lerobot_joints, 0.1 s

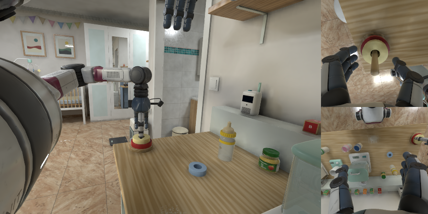R joints 165 5 74 61 -33 -111 -31, 460 -3 430, 0 0 -100, 0 100 0, 126, tips 0 -75 145, 23 74 147, 0 74 147, -23 74 147. L joints 152 75 52 120 -77 -91 116, 467 379 82, 1 0 -100, -26 -96 0, 85, tips 0 53 145, 23 -48 147, 0 -49 147, -23 -48 146. Torso joints 136. Camera 302 -240 324, 37 91 -21, 93 -37 3
{"right_j1.pos": 164.6, "right_j2.pos": 4.9, "right_j3.pos": 74.4, "right_j4.pos": 61.5, "right_j5.pos": -32.8, "right_j6.pos": -110.6, "right_j7.pos": -30.9, "right_grip.pos": 100, "right_thumb_x.pos": 0.0, "right_thumb_y.pos": -75.3, "right_thumb_z.pos": 145.1, "right_index_x.pos": 23.0, "right_index_y.pos": 73.6, "right_index_z.pos": 146.7, "right_middle_x.pos": 0.0, "right_middle_y.pos": 73.6, "right_middle_z.pos": 146.7, "right_ring_x.pos": -23.0, "right_ring_y.pos": 73.6, "right_ring_z.pos": 146.7, "left_j1.pos": 151.6, "left_j2.pos": 74.8, "left_j3.pos": 51.8, "left_j4.pos": 120.1, "left_j5.pos": -77.2, "left_j6.pos": -90.5, "left_j7.pos": 116.1, "left_grip.pos": 67, "left_thumb_x.pos": 0.0, "left_thumb_y.pos": 53.5, "left_thumb_z.pos": 144.8, "left_index_x.pos": 23.0, "left_index_y.pos": -48.2, "left_index_z.pos": 146.6, "left_middle_x.pos": 0.0, "left_middle_y.pos": -49.3, "left_middle_z.pos": 146.6, "left_ring_x.pos": -23.0, "left_ring_y.pos": -48.2, "left_ring_z.pos": 146.5, "t1.pos": 135.7}

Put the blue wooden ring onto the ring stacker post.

{"right_j1.pos": 164.5, "right_j2.pos": 5.0, "right_j3.pos": 74.3, "right_j4.pos": 61.6, "right_j5.pos": -32.9, "right_j6.pos": -110.5, "right_j7.pos": -31.0, "right_grip.pos": 100, "right_thumb_x.pos": 0.0, "right_thumb_y.pos": -75.3, "right_thumb_z.pos": 145.1, "right_index_x.pos": 23.0, "right_index_y.pos": 73.6, "right_index_z.pos": 146.8, "right_middle_x.pos": 0.0, "right_middle_y.pos": 73.6, "right_middle_z.pos": 146.8, "right_ring_x.pos": -23.0, "right_ring_y.pos": 73.6, "right_ring_z.pos": 146.8, "left_j1.pos": 153.5, "left_j2.pos": 71.5, "left_j3.pos": 56.8, "left_j4.pos": 116.5, "left_j5.pos": -71.7, "left_j6.pos": -95.8, "left_j7.pos": 116.3, "left_grip.pos": 67, "left_thumb_x.pos": 0.0, "left_thumb_y.pos": 52.1, "left_thumb_z.pos": 144.8, "left_index_x.pos": 23.0, "left_index_y.pos": -50.1, "left_index_z.pos": 146.4, "left_middle_x.pos": 0.0, "left_middle_y.pos": -50.8, "left_middle_z.pos": 146.5, "left_ring_x.pos": -23.0, "left_ring_y.pos": -50.3, "left_ring_z.pos": 146.4, "t1.pos": 135.9}
